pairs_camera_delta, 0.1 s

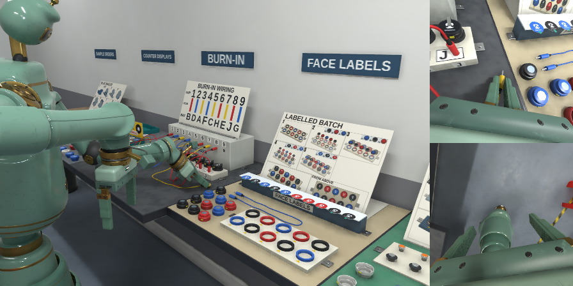R -218 157 806, 0 96 28, -20 27 -94, 110. L -37 152 1318, 69 62 37, 26 27 -93, 11. Base. Camera 528, -1 -96 -28

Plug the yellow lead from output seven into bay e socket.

R: position x=+0 y=+0 z=+0 | L: position x=-8 y=-16 z=-13 grip=-11 | base forward=+0 left=+0 turn_left=+0.0
